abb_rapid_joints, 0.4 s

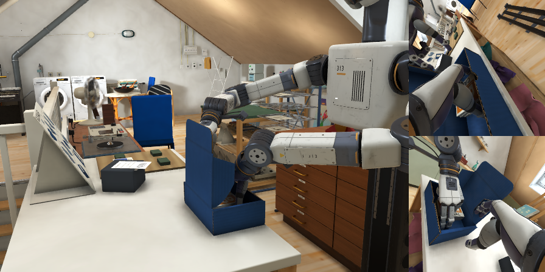R joints 66 42 -75 97 66 -30 5, 619 -53 964, 28 29 -92, 57 72 40, 71, tips 15 3 125, 25 90 125, 5 89 126, -10 40 66, -21 39 59. L joints 64 34 -77 84 89 -48 -55, 596 67 864, 27 -3 -96, -1 100 -3, 96, tips 13 13 122, 23 -106 124, 7 -106 125, -10 -40 66, -22 -39 59. Torso joints 709. Base. Camera 973 883 1264, -35 -91 -22, -93 36 -3
T_ROB_R: MoveAbsJ [65.6,42.0,-75.3,97.5,66.2,-29.9,4.8], vmax, fine, tool0;
T_ROB_R: g_MoveTo 71.3;
T_ROB_R: Set_thumb [14.8,3.0,124.7];
T_ROB_R: Set_index [24.5,89.8,124.8];
T_ROB_R: Set_middle [5.4,88.8,125.7];
T_ROB_R: Set_ring [-9.8,40.2,66.3];
T_ROB_R: Set_little [-21.0,39.1,59.3];
T_ROB_L: MoveAbsJ [63.7,34.4,-77.2,84.0,88.9,-47.9,-55.2], vmax, fine, tool0;
T_ROB_L: g_MoveTo 96.0;
T_ROB_L: Set_thumb [13.4,13.0,122.4];
T_ROB_L: Set_index [23.3,-106.4,124.1];
T_ROB_L: Set_middle [6.6,-105.5,125.4];
T_ROB_L: Set_ring [-9.8,-40.2,66.1];
T_ROB_L: Set_little [-21.5,-39.2,59.5];
Set_torso [709.1];
Set_base [0.0,0.0,0.0];

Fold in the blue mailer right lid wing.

T_ROB_R: MoveAbsJ [57.6,33.1,-68.1,97.1,32.0,-35.5,26.7], vmax, fine, tool0;
T_ROB_R: g_MoveTo 73.4;
T_ROB_R: Set_index [23.8,91.2,125.8];
T_ROB_R: Set_middle [6.5,92.0,125.2];
T_ROB_R: Set_ring [-10.7,40.2,66.0];
T_ROB_R: Set_little [-20.7,39.2,59.3];
T_ROB_L: MoveAbsJ [63.3,33.3,-78.2,82.1,88.3,-48.4,-55.4], vmax, fine, tool0;
T_ROB_L: g_MoveTo 95.5;
T_ROB_L: Set_thumb [21.0,10.7,123.4];
T_ROB_L: Set_index [26.2,-103.4,125.0];
T_ROB_L: Set_middle [6.6,-108.0,125.8];
T_ROB_L: Set_ring [-9.8,-40.2,65.9];
T_ROB_L: Set_little [-21.5,-39.6,59.6];
Set_torso [708.3];
Set_base [0.0,-0.1,0.0];
